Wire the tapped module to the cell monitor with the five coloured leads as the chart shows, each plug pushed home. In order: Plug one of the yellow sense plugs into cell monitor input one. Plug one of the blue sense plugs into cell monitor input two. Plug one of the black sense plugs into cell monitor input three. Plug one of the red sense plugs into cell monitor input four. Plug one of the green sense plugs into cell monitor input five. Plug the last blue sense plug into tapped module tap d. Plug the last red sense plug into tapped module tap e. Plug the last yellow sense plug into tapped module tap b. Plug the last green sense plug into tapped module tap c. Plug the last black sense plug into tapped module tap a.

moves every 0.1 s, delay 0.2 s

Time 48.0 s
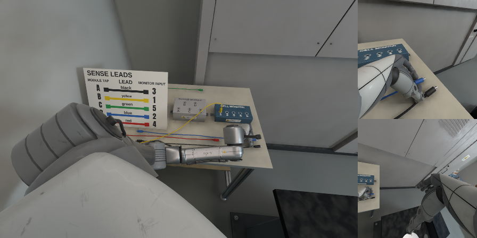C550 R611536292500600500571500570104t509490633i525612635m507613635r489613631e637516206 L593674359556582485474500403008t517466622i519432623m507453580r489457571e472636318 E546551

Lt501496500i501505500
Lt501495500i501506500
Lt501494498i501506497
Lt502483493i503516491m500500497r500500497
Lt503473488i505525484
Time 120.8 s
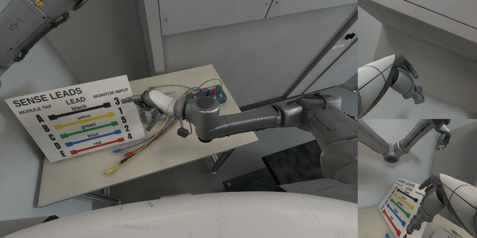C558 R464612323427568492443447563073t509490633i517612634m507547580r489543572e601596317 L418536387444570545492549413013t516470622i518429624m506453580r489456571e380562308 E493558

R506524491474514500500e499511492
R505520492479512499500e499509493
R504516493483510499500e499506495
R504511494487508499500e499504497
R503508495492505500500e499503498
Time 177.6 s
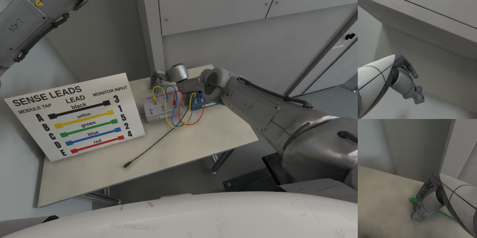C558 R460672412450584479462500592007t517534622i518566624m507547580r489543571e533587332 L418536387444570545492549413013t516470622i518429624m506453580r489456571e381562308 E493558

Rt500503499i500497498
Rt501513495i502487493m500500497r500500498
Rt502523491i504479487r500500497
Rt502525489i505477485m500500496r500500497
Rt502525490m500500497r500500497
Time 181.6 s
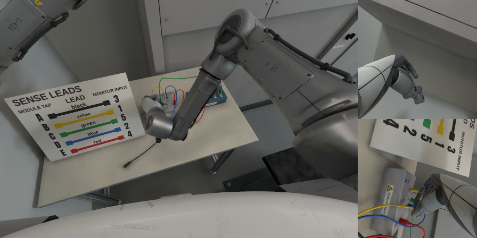C558 R478645364541555573413500549000t518538622i519560623m507550567r489547559e538555343 L418535387444570545492549413013t516470622i518429624m506453580r489456571e381561308 E493558

Rt500512495
R502500500501500500500t500512495
R503501501t500512495
R504502501501500500500t500512495
R505504502502500500500t500512495e507508500
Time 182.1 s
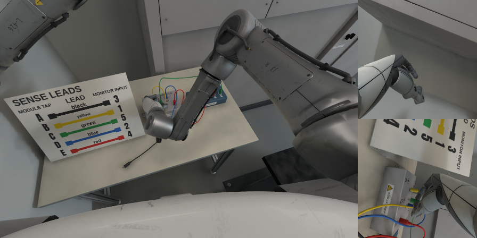C558 R478645364541554573413500549000t518539622i519560623m507548567r489547560e538556343 L418535387444570545492549413013t516470622i518429624m506453580r489456571e381561308 E493558

R504505502t500512495e509515499
R502504501t500512495e508513499
R501504499t500512495e505510499
R501504498t500512495
R501505498t500512495
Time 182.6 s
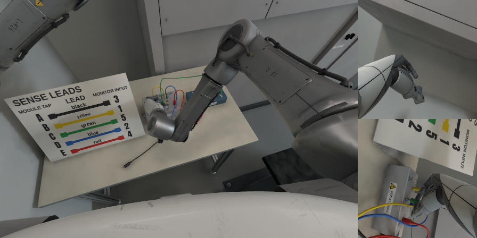C558 R479648365541553574413500549000t518538622i519560623m507548567r489547560e540561343 L418536387444570545492549413013t516470622i518429624m506453580r489456571e380562308 E493558

R501506499t500512495
R501506500t500515494i502487493
R502507500t500517493i503484491
R502509500t501520491i504482489
R502509500t501523490i504480488
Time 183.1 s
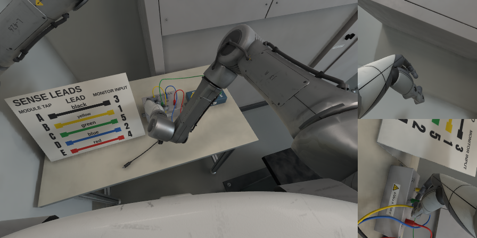C558 R479650366541553574413499549000t518538622i519560623m507548567r489547560e541564342 L418535387444570545492550413013t516470622i518429624m506453580r489456571e380562308 E493558

R502507499t503525489i504477485
R502505499t503526488i505476484
R502503499t503527487
R502502499t503527487
R502501499t503527487
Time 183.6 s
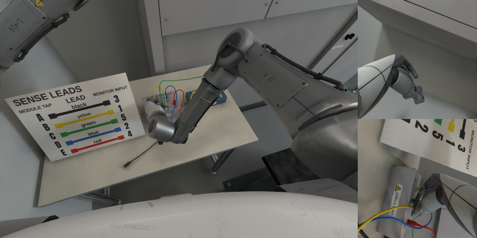C558 R479652366541553574413499549000t518538622i519560623m507548568r489547560e541565342 L418535387444570545492550413013t516470622i518429624m506453580r489456571e380562309 E493558

Rt503527487
Rt503527487
Rt503527487
Rt503527487
Rt503524489i505478486m500500501r500499501
Rt501511495i502491494m500499505r500498504
Rt499497499i499506499m500498507r500499506
Rt499491500i499511501m500499507r500497508
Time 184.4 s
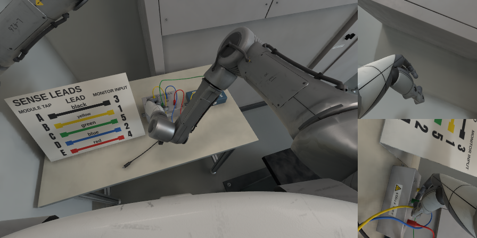C558 R479652365541553574413499549000t518539622i519560623m507548568r489547560e541565342 L418535387444570545492549413013t516470622i518429624m506453580r489456571e380562308 E493558

Rt498490501i498512502r500498507
Rm500500503
Rt500498500i500502500m499500504
hold
Rt500501500i500499500
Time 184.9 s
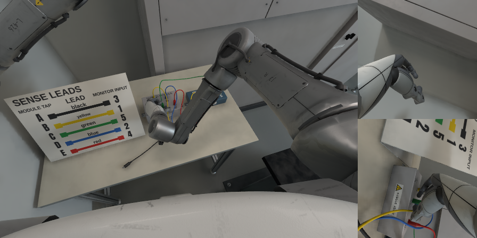C558 R479652365541553574413499549014t516529622i518572624m507547577r489543571e541565342 L418536387444570545492549413013t516470622i518429624m506453580r489456571e380562308 E493558

hold
R501498498
R500497497
R498495494
R495492489
R493487484e491494500
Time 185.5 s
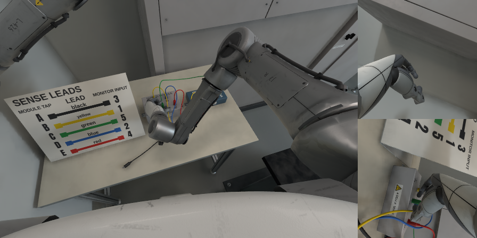C558 R479652365541553574413499549014t516530622i518572624m506547580r489543571e541565342 L418536387444570545492549413013t516470622i518429624m506453580r489456571e380562308 E493558

R491481481499500501500
R489477478497501503500
R488475475493502505500
R488475472488503509500e505489503
R487476470484503513500
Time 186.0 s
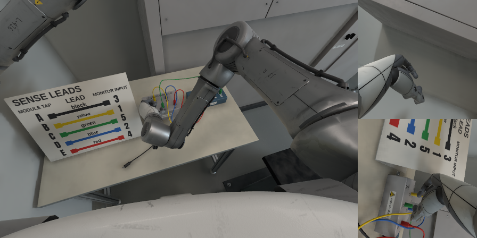C558 R474643356540556573413498549013t516530622i518572624m506547580r489543571e538561342 L418535387444570545492549413013t516470622i518429624m506453580r489456571e381561308 E493558

R486479469482504515500
R486483468481504516500
R487490467480504516500e517510500
R487496466480504516500e515516498
R487502466480504517500e517524496
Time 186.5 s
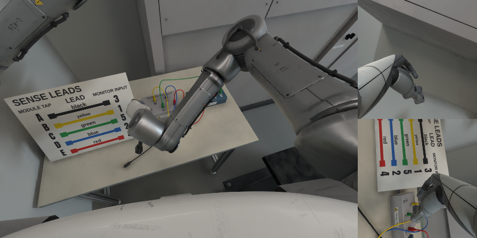C558 R466633339527583549417494555013t516530622i518572624m506547580r489543571e544560343 L418535387444570545492549413013t516470622i518429624m506453580r489456571e381561308 E493558

R487506466480504517500e518530494
R488508466480504517500e518534491
R488510466480504517500e520538488
R490515470480504517500e523540485
R492521476480504517500
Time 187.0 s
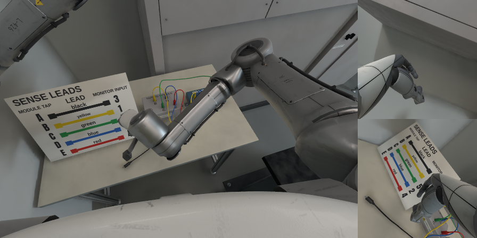C558 R457635319501599512424493565013t516530622i518572624m506547580r489543571e552574341 L418535387444570545492549413013t516470622i518429624m506453580r489456571e381562308 E493558

R493527483480504517500
R495534490481504517500
R498539495483503515500e533542468
R499539496486503512500e525536469
R499535497490502509500e516530472
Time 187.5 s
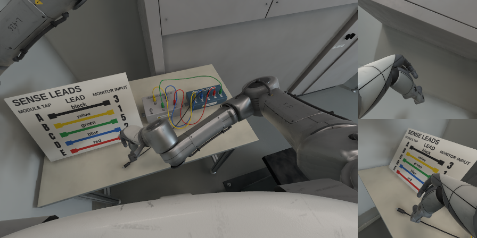C558 R450647306470592476431497573013t516530622i518572624m506547580r489543571e566597329 L418535387444570545492549413013t516470622i518429624m506453580r489456571e380561308 E493558

R499528497494501506500e509522479
R499521498e503514486
R500514499500501501500e500509491
R501507499
hold
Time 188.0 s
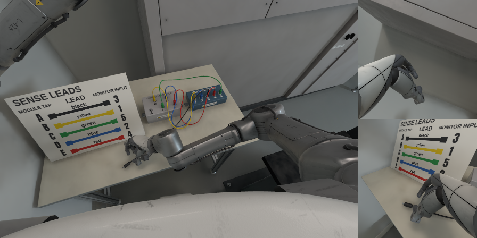C558 R448664304457582462433500575013t516530622i518572624m506547580r489543571e574611317 L418535387444570545492549413013t516470622i518429624m506453580r489456571e380562308 E493558

hold
hold
R498501497
R494504493
R492507490
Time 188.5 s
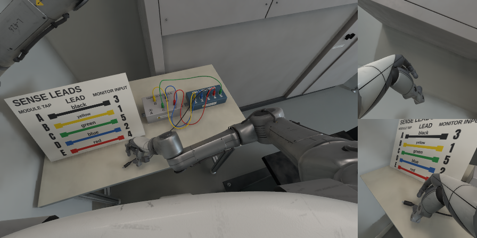C558 R448666304457582463434499575013t516530622i518572624m506547580r489543571e574613315 L418536387444570545492549413013t516470622i518429624m506453580r489456571e380562308 E493558

R492508490500501500500
R494509492
R497509495
R500507498500500500500
R501504499
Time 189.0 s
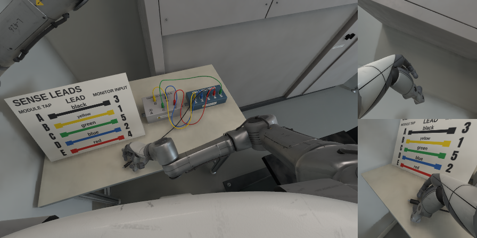C558 R444670300457582463435500576013t516530622i518572624m506547580r489543571e570618311 L418536387444570545492549413013t516470622i518429624m506453580r489456571e380562308 E493558

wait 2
Rt500501500i500498500
Rt501504500i501495500
hold
Rt500504500i500495500
Rt501504501i500495500
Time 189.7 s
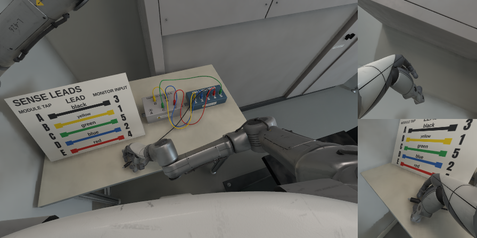C558 R444672300456582463435500576011t517531622i518570624m506547580r489543571e569619310 L418536387444570545492549413013t516470622i518429624m506453580r489456571e380562308 E493558

hold
Rt500504500i500495500
Rt500504500i500495500
Rt500499500i500499500
Rt501509497i502491495m500501499r500500499
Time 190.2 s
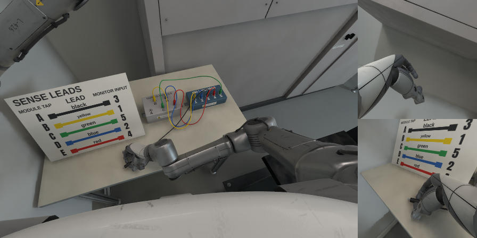C558 R444672300457582463435500576003t517537622i519564624m506547580r489543571e569619310 L418536387444570545492549413013t516470622i518429624m506453580r489456571e380562308 E493558

Rt502519492i504482489m501500497r500500497
Rt503526488i505476484m501500496
Rt502525488i505477485m500500497r500500497
Rt502520491i504481489m500500497r500500497
R500498499t502521491i504481489m500500497r500500497
